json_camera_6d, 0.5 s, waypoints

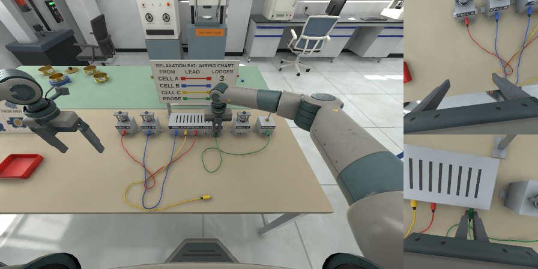R 77 0 822, 0 66 75, 100 0 0, 13. L -448 54 563, 0 66 75, 100 0 0, 128. Base. Head 0 49. Camera 1487, 0 -66 -75
{"right": {"position": [0.077, 0.000, 0.822], "rotation": [0.002, -0.747, 0.665, 1.000, 0.000, -0.003], "gripper": 0.013}, "left": {"position": [-0.448, 0.054, 0.563], "rotation": [-0.001, -0.753, 0.658, 1.000, -0.001, 0.000], "gripper": 0.128}, "base": [0.000, 0.000, 0.000], "head": [0.000, 0.850]}

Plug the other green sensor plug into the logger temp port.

{"right": {"position": [0.078, -0.012, 0.832], "rotation": [0.003, -0.750, 0.662, 1.000, 0.000, -0.005], "gripper": 0.000}, "left": {"position": [-0.448, 0.054, 0.563], "rotation": [-0.001, -0.753, 0.658, 1.000, 0.000, 0.001], "gripper": 0.128}, "base": [0.000, 0.000, 0.000], "head": [0.001, 0.851]}
